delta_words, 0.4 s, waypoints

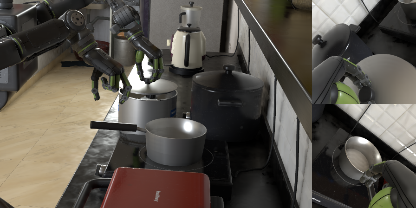R -109 417 1371, 0 100 0, 98 0 -19, 56, tips 15 11 124, 24 83 126, 7 82 126, -10 40 66, -22 39 60. L -7 449 1717, 1 100 -2, -91 1 41, 22, tips 15 -25 124, 24 -61 126, 6 -63 126, -10 -42 56, -22 -42 51. Base. Camera 635, 1 30 95, 100 -4 0

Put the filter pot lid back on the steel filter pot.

R away 1 open 1t500499500i500500500m500500500r500500500l501500500 L right 1 down 16 near 9 tipaway 0 close 15t503472491i498513495m499514494r500500500l501501500 B500500500
